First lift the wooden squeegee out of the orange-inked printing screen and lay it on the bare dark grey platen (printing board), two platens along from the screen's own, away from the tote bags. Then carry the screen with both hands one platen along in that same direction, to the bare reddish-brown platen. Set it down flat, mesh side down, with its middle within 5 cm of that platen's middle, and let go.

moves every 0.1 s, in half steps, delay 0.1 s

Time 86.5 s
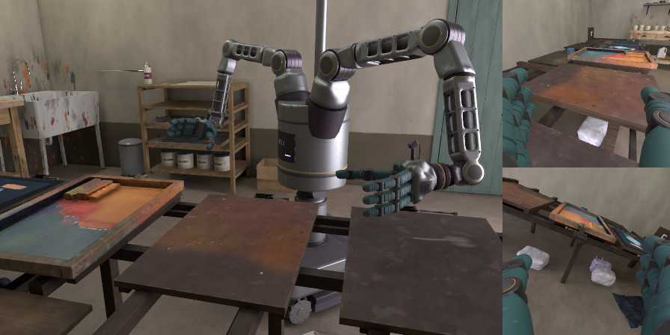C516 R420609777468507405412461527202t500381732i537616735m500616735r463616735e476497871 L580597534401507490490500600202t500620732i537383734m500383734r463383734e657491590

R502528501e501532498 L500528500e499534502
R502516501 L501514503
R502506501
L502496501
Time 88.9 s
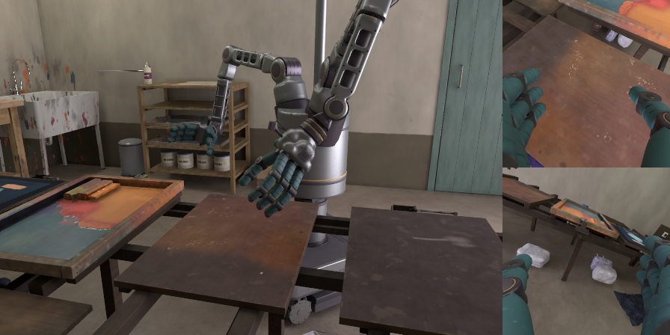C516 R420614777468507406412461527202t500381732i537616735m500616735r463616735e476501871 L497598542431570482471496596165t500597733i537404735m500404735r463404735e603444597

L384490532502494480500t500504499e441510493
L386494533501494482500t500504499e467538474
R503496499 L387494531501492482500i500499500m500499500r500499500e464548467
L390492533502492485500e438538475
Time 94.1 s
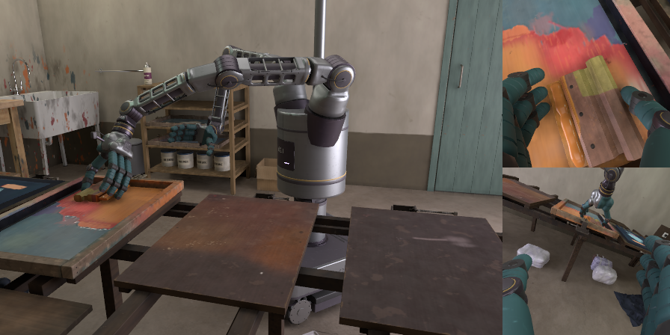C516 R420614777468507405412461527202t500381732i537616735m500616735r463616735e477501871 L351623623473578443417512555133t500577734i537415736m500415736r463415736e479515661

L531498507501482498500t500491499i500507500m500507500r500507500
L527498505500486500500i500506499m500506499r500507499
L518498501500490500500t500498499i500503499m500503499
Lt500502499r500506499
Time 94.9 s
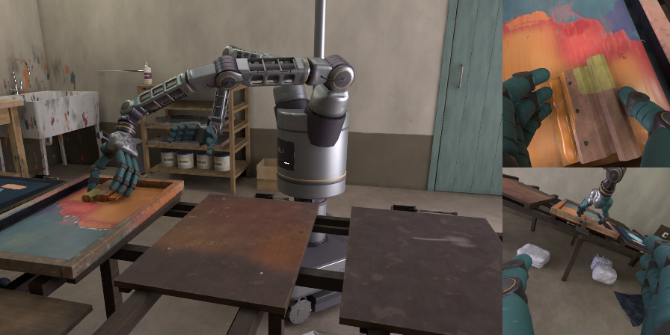C516 R420614777468507406412461527202t500381732i537616735m500616735r463616735e477501871 L357623624480578440412512546126t500577732i537423735m500423735r463419735e478516663

L502496504500498500500r500499500
L504496505500494500500t500500501i500498500m500498500r500498500
L507496509500490500500t500501500i500497500m500497500r500497500
L508496510500488500500t500503500i500496500m500496500r500496500
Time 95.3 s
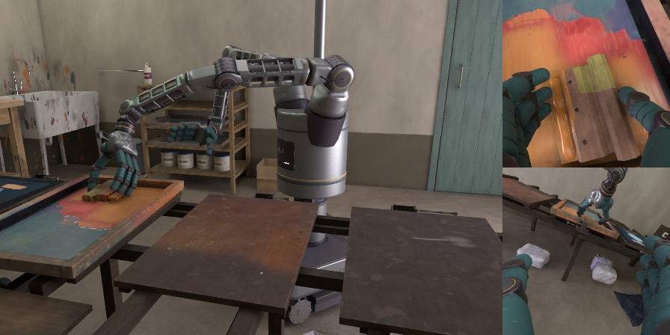C516 R420614777468507406412461527202t500381732i537616735m500616735r463616735e477501871 L357623625483578440410513542127t500577733i537421735m500421735r463417735e478519667

L509496508499488502500t500508500i500494500m500494500r500494500
Lt500512500i500491500m500491500r500492500
Lt500514500r500495500
L504496500500500500500t500509499i500495499m500495499r500499500
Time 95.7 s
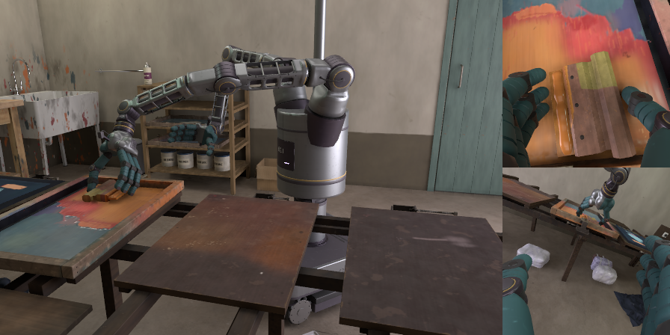C516 R420614777468507405412461527202t500381732i537616735m500616735r463616735e477501871 L358623626486578439408512537146t500587733i537413735m500413735r463409735e477522670

Lt500493499i500501499m500501499r500503500
L504496500t500485499i500508499m500508499r500508500
Lt500487500i500511500m500511500r500511500
Lt500494500i500512500m500512500r500512500
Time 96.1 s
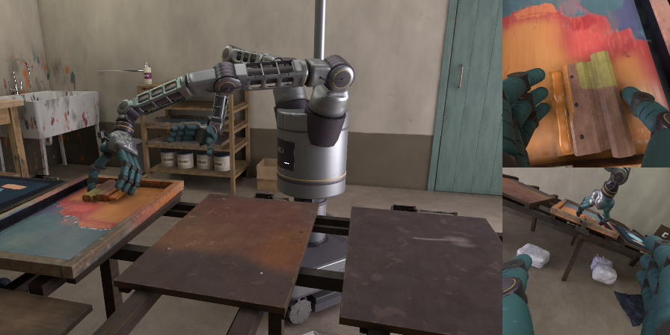C516 R420614777468507406412461527202t500381732i537616735m500616735r463616735e477501871 L358623626486578439408512537131t500578732i537419734m500419734r463416735e477522670

Lt500502500i500513500m500513500r500512500
Lt500511500i500512500m500512500r500512500
Li500512500m500512500r500499500
Lt500496500i500501500m500501500r500503500
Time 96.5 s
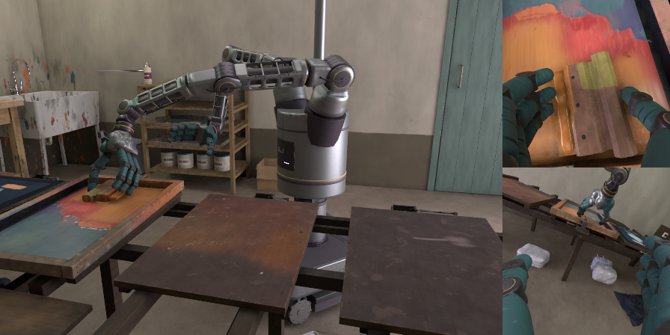C516 R420614777468507406412461527202t500381732i537616735m500616735r463616735e477501871 L358623626486578439408513537124t500586732i537433734m500433734r463424734e477522670

Lt500483500i500502500m500502500r500506500
Lt500469498i500509499m500509499r500516499
Li500511499m500511499
Li500511499m500511499r500520499
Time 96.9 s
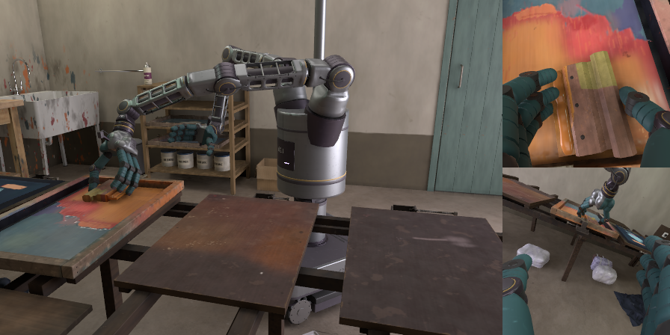C516 R420614777468507406412461527202t500381732i537616735m500616735r463616735e477501871 L358623626486578439408513537104t500574732i537441734m500441734r463421734e477523671

Lt500479499i500508500m500508500r500527500
Lt500479499i500507500m500507500r500530500
Lt500478498r500531499
hold
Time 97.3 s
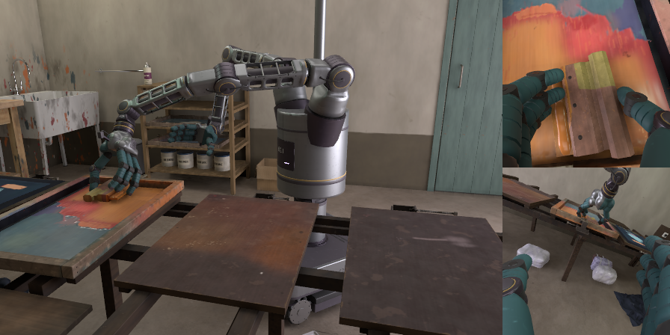C516 R420614777468507406412461527202t500381732i537616735m500616735r463616735e477501871 L358623626486578439408513537096t500572732i537450734m500448734r463420734e477522671

Lt500479499m500502500r500527500
Lt500480499r500526500
Lt500481499i500499500r500525500
L505494499t500482499m500502500r500528499
L507492500r500529499
Lt500483499m500501500
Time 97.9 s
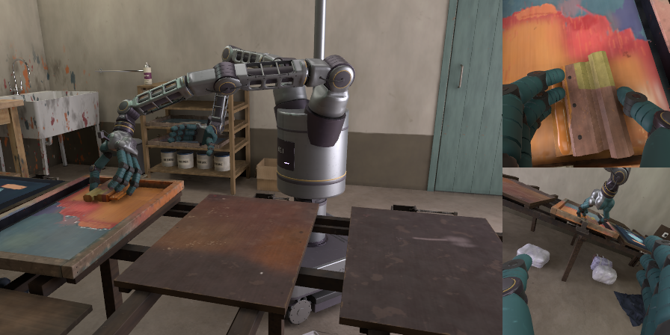C516 R420614777468507405412461527202t500381732i537616735m500616735r463616735e477501871 L358623626486578439408513537096t500572732i537450734m500448734r463419734e477521670

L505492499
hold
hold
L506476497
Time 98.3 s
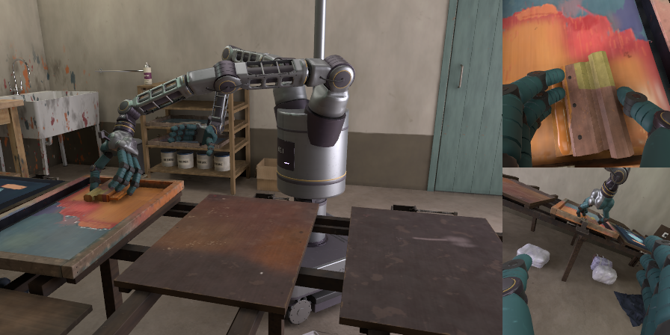C516 R420614777468507406412461527202t500381732i537616735m500616735r463616735e477501871 L358623626486578439408512537096t500572732i537450734m500448734r463419734e477521669

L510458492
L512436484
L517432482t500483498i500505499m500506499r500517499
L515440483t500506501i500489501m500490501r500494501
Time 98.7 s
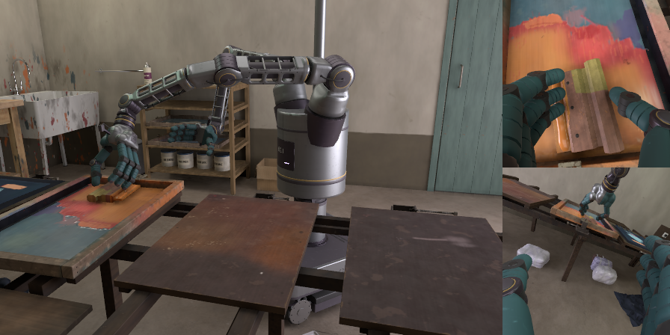C516 R420614777468507405412461527202t500381732i537616735m500616735r463616735e477501871 L360613624485577438408512538077t500555731i537450733m500449734r463447733e479510663

L512456488i500488501
L508478495
hold
hold
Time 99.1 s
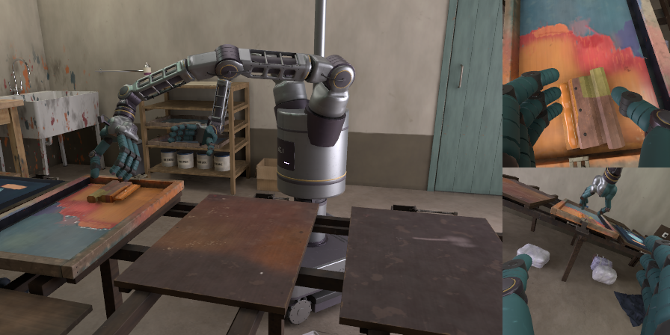C516 R420614777468507405412461527202t500381732i537616735m500616735r463616735e477501871 L361607622486578439408512537096t500563732i537439734m500439735r463439734e480505661

hold
L506498501t500501500i500499500m500499500r500499500
L508502502502498501500t500507500i500493500m500493500r500494500
L508504502t500512500i500488500m500488500r500488500
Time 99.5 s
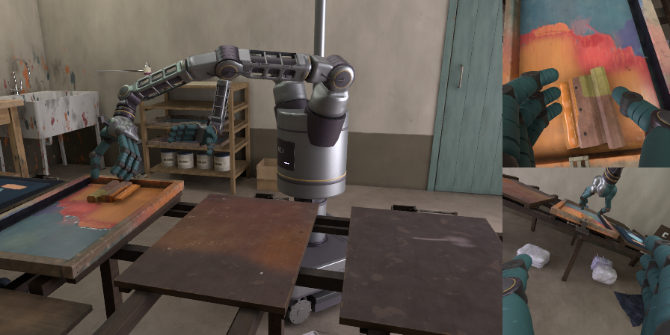C516 R420614777468507405412461527202t500381732i537616735m500616735r463616735e477501871 L361608623486578439408512537100t500565732i537437734m500437735r463437734e480505661

L507504504501498498500t500517500i500484500m500484500r500484500
L509504505501498498500t500518500i500482500m500482500r500482500
L509504505t500515500i500486500m500486500r500486500
L508504502502498501500i500492500r500492500
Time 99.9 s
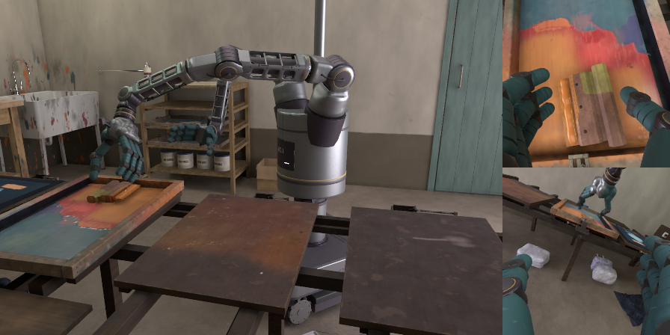C516 R420614777468507406412461527202t500381732i537616735m500616735r463616735e477501871 L363610624487579440407512535139t500584732i537417735m500417735r463417735e480506661

L508504502502498501500
L508504502
L507504504500498500500
L507502504501496498500
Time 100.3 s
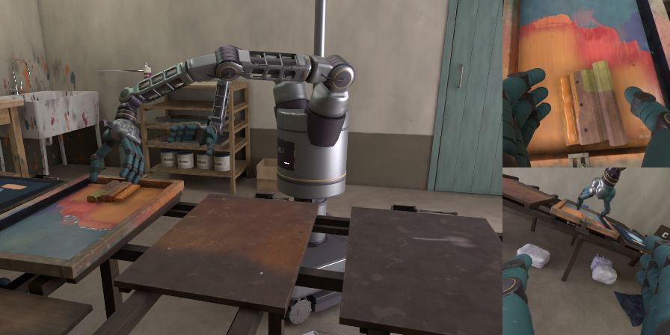C516 R420614777468507406412461527202t500381732i537616735m500616735r463616735e477501871 L363611624488579440407512534146t500588732i537415735m500414735r463415735e480507661

L509504505
L508504502502498501500
L508506502502498501500
L504508500
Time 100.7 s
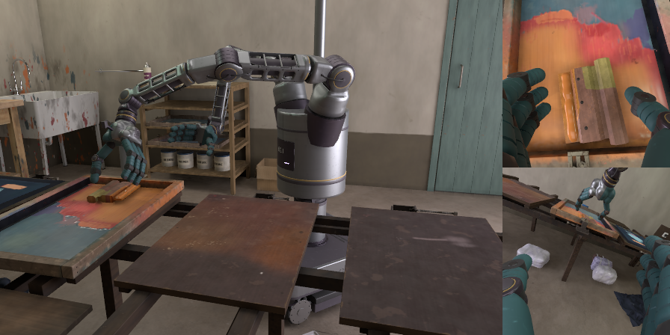C516 R420614777468507405412461527202t500381732i537616735m500616735r463616735e477501871 L364613625489580440406512532146t500588732i537415735m500414735r463415735e479508662

L503514499
L504522498
L503524495
L503524495
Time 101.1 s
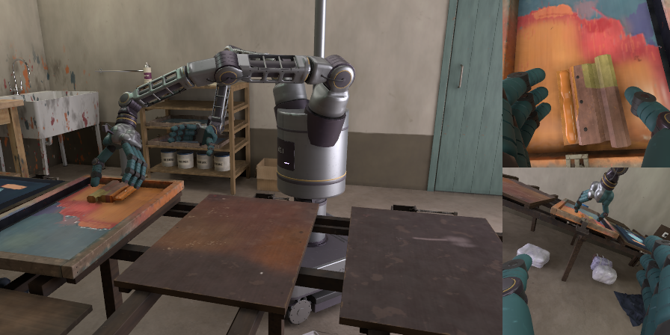C516 R420614777468507406412461527202t500381732i537616735m500616735r463616735e477501871 L364618625490580441406512532146t500588732i537415735m500414735r463415735e479512663

L504524498
L504522500
L503514499
L503506499
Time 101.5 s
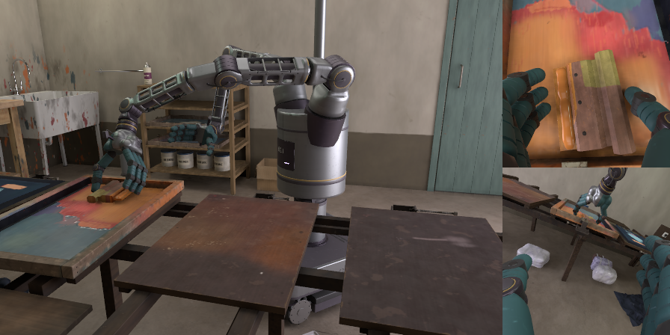C516 R420614777468507406412461527202t500381732i537616735m500616735r463616735e477501871 L364623624490580441406512532146t500588732i537415735m500414735r463415735e478516663

L503504499
hold
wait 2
Lt500492500i500505500m500504500r500505500
Lt500487500i500511500m500510500r500511500
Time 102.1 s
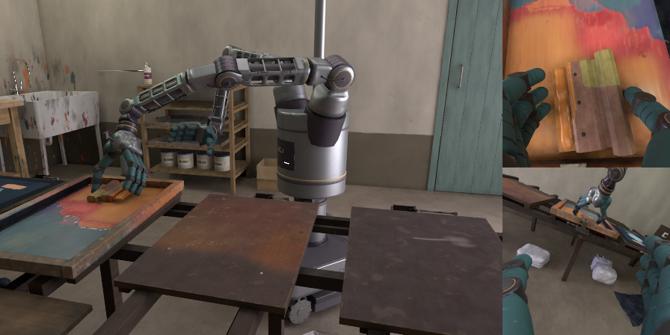C516 R420614777468507406412461527202t500381732i537616735m500616735r463616735e477501871 L364623624490580441406512532146t500588732i537415735m500414735r463414735e478516663

Lt500487500i500512500m500511500r500512500
Lt500501500i500512500m500511500r500513500
Lt500507500i500512500m500511500r500513501
Li500511500m500511500r500501501
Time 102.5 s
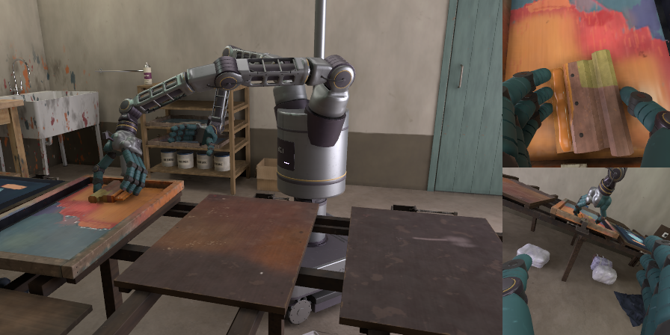C516 R420614777468507406412461527202t500381732i537616735m500616735r463616735e477501871 L365623624490580440406513532125t500580732i537429735m500427735r463422734e478516664

Li500505500m500510500
Li500504500m500505500r500499500
Lt500491500m500501500r500502500
Lt500482500i500507500m500504500r500508500
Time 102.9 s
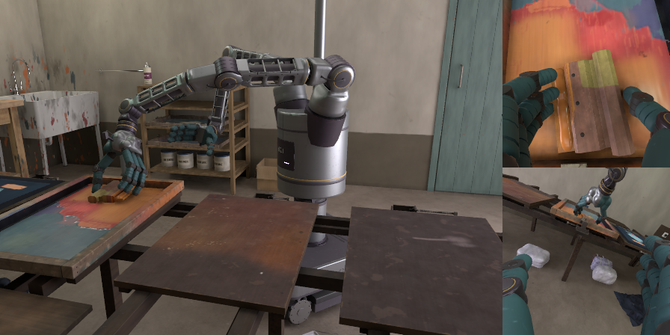C516 R420614777468507406412461527202t500381732i537616735m500616735r463616735e477501871 L364623624490580440406513532120t500585732i537437735m500437735r463422735e478517664

Lt500474499i500510499m500509499r500513500
Lt500475499i500511499m500511499r500515500
Lt500477498i500510499m500510499r500519500
Lt500477498i500508499m500508499r500523499
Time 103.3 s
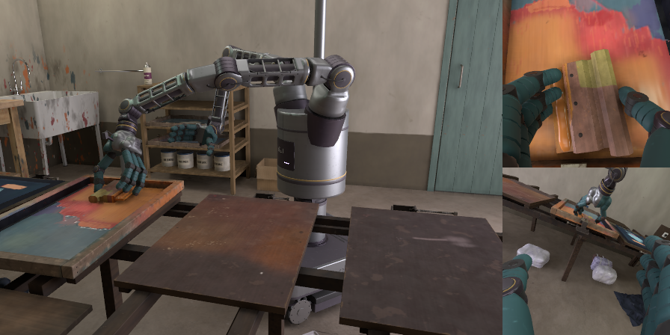C516 R420614777468507406412461527202t500381732i537616735m500616735r463616735e477501871 L364623624490580440406513532102t500574732i537447734m500443734r463421734e478517664

L505502499r500525499
hold
hold
L508490495m500503500r500524499
L510476492
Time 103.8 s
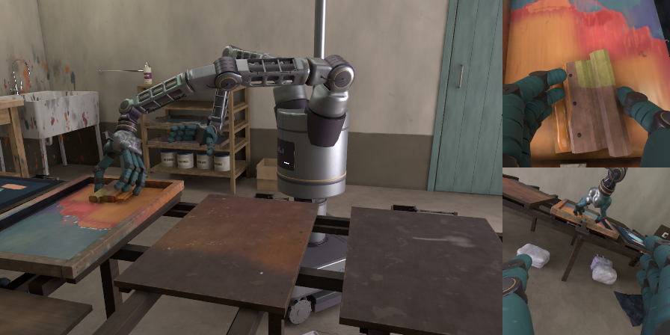C516 R420614777468507406412461527202t500381732i537616735m500616735r463616735e477501871 L364623624490580440406513532098t500573732i537453733m500446733r463420734e478516664

L510458487t500480498m500502500r500526499
L512444488m500500501r500523499
L513440487t500482499i500499501r500521500
L513444487t500483499
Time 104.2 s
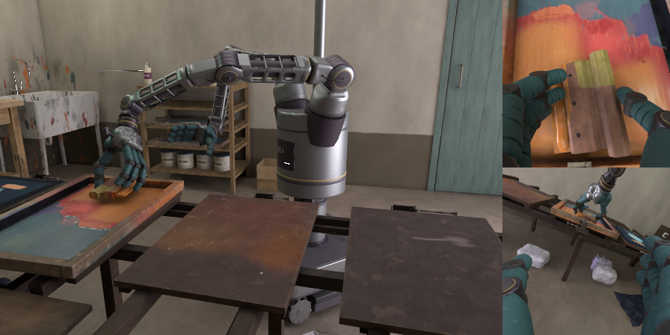C516 R420614777468507405412461527202t500381732i537616735m500616735r463616735e477501871 L366616622489579440406512533096t500571732i537453733m500447734r463419734e480507658

L511456490t500485499i500498500r500521500
L509468493t500486499r500522500
L505482499i500499500m500499500r500523500
Lr500524499
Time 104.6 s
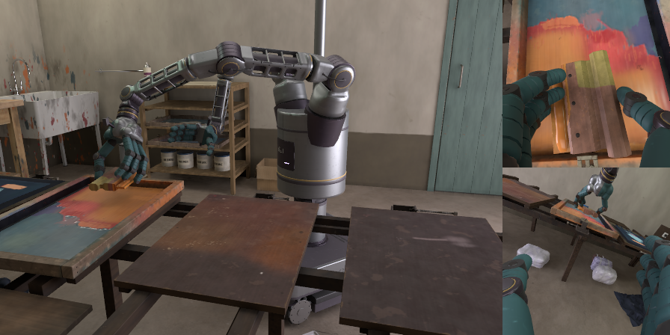C516 R420614777468507405412461527202t500381732i537616735m500616735r463616735e477501871 L367608620489580441406512533096t500571732i537452733m500447734r463418734e482502656

L503494499r500525499
hold
L505494499
L518492490
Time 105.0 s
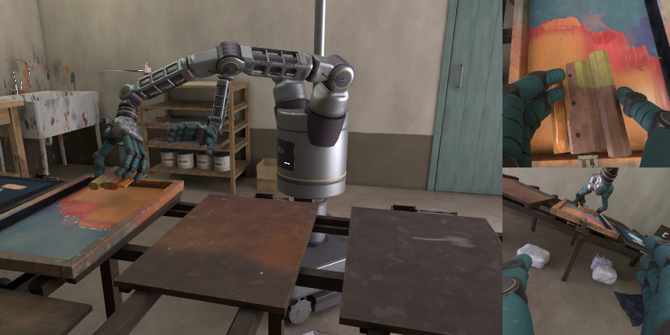C516 R420614777468507405412461527202t500381732i537616735m500616735r463616735e477501871 L368608620490580441406512532096t500571732i537451734m500447734r463418734e482502656

L535490476
L559488456502502501500
L579488444503502499500
L591484435504502498500
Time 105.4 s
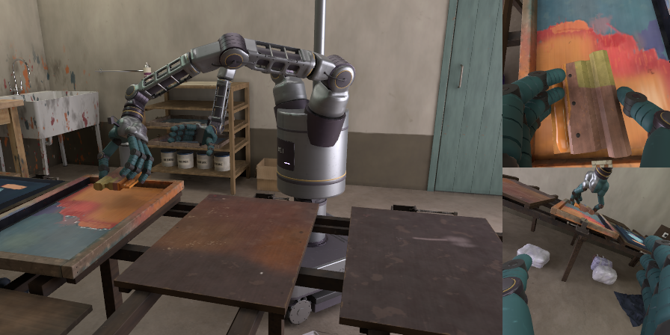C516 R420614777468507405412461527202t500381732i537616735m500616735r463616735e477501871 L378607613488579440406511534096t500571732i537451734m500447734r463419734e488490644

L597484434504502498500
L599484430
L601486432503500495500
L600486433503500495500
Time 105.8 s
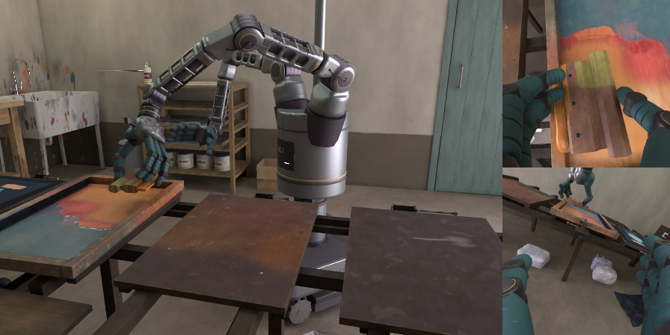C516 R420614777468506405412461527202t500381732i537616735m500616735r463616735e477501871 L397605600486580441407511536096t500571732i537451734m500447734r463419734e502476629

L601486432503500495500
L601486432
L600486433502500497500
L600488436
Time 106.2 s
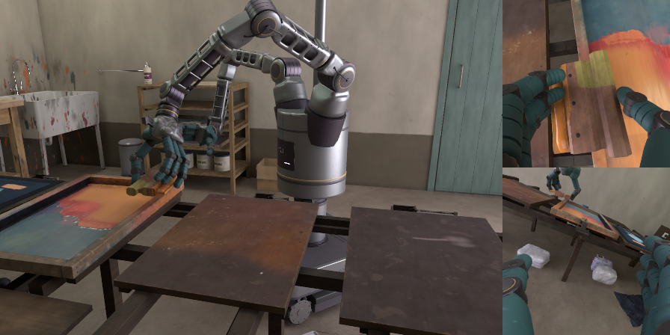C516 R420614777468506405412461527202t500381732i537616735m500616735r463616735e477501871 L418603586485580442408511538096t500571732i537451734m500446734r463419734e517464618

L601488434502500497500
L602488437
L603490435
L602490437502498497500
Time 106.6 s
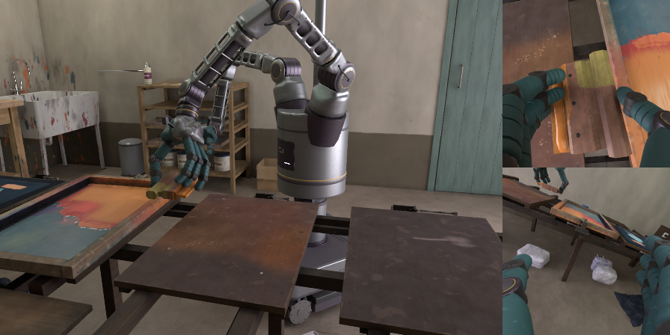C516 R420614777468506405412461527202t500381732i537616735m500616735r463616735e477501871 L438601573485581443409511539096t500571732i537451734m500446734r463419734e533455611

L601490439
L603490440
L604492441501500498500e570474479
L603492442501500498500e572476480
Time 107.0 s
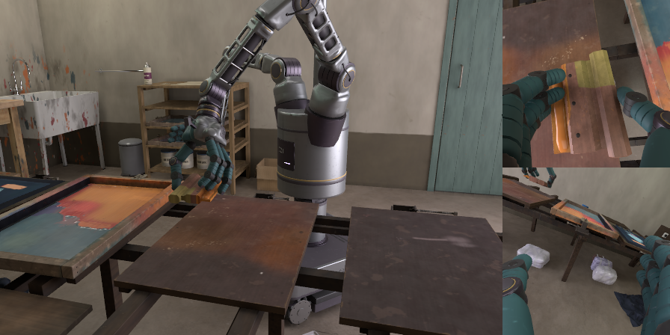C516 R420614777468506405412461527202t500381732i537616735m500616735r463616735e476501871 L459600561485581443409511540096t500571732i537451734m500446734r463419734e549447607

L603492442
L604492445
L606492446
L606494446501496498500
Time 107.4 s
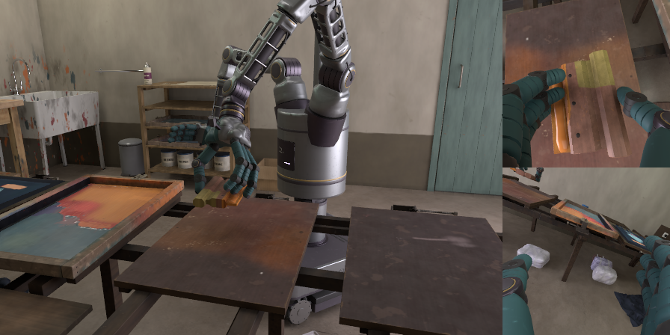C516 R420614777468507405412461527202t500381732i537616735m500616735r463616735e476501871 L481599549485581444409511540096t500571732i537451734m500446734r463419734e564441605

L606494446
L607496449502496497500
L607496452499496497500
L609496453499496497500e559488498
